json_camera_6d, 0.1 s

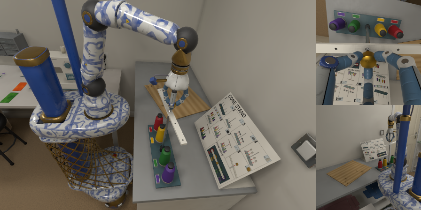R 60 -7 628, -9 74 66, 25 -63 74, 24, tips 0 -20 146, 18 10 146, -18 10 146. Base. Camera 1603, 9 -75 -66
{"arm": {"position": [0.060, -0.007, 0.628], "rotation": [-0.965, -0.230, 0.126, 0.246, -0.630, 0.737], "gripper": 0.024, "thumb": [0.000, -0.020, 0.146], "index": [0.018, 0.010, 0.146], "middle": [-0.018, 0.010, 0.146]}, "base": [0.000, 0.000, 0.000]}

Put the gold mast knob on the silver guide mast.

{"arm": {"position": [0.056, -0.001, 0.628], "rotation": [-0.965, -0.233, 0.122, 0.245, -0.628, 0.739], "gripper": 0.009, "thumb": [0.000, -0.011, 0.142], "index": [0.007, 0.004, 0.140], "middle": [-0.008, 0.004, 0.141]}, "base": [0.000, 0.000, 0.000]}
